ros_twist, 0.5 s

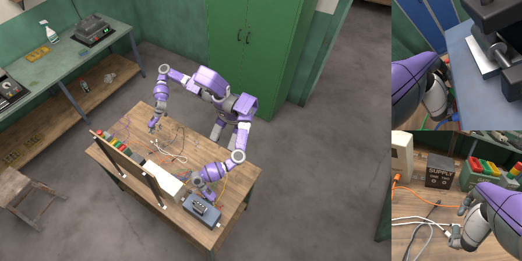R 422 -351 944, 10 22 -97, 91 -42 0, 11, tips 17 28 106, 17 65 108, 7 44 74, -10 40 66. L 620 268 850, 16 0 -99, 11 -99 2, 0, tips 4 -38 106, 20 -51 108, 7 -45 64, -10 -42 57. Base. Camera 1032 621 2427, -43 -40 -81, -59 80 -8

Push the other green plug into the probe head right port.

right_twist: {linear: {x: 0.000, y: 0.000, z: 0.000}, angular: {x: 0.00, y: 0.00, z: 0.00}}
right_gripper: {position: 0.011}
right_thumb: {thumb_x: 0.000, thumb_y: 0.000, thumb_z: 0.000}
right_index: {index_x: 0.000, index_y: 0.000, index_z: 0.000}
right_middle: {middle_x: 0.000, middle_y: 0.000, middle_z: 0.000}
right_ring: {ring_x: 0.000, ring_y: 0.000, ring_z: 0.000}
left_twist: {linear: {x: -0.078, y: 0.002, z: 0.008}, angular: {x: 0.00, y: 0.00, z: 0.00}}
left_gripper: {position: 0.000}
left_thumb: {thumb_x: -0.003, thumb_y: 0.007, thumb_z: 0.005}
left_index: {index_x: -0.001, index_y: -0.003, index_z: 0.002}
left_middle: {middle_x: 0.000, middle_y: -0.002, middle_z: -0.002}
left_ring: {ring_x: 0.000, ring_y: -0.002, ring_z: -0.002}
cmd_vel: {linear: {x: 0.000, y: 0.000}, angular: {z: 0.000}}
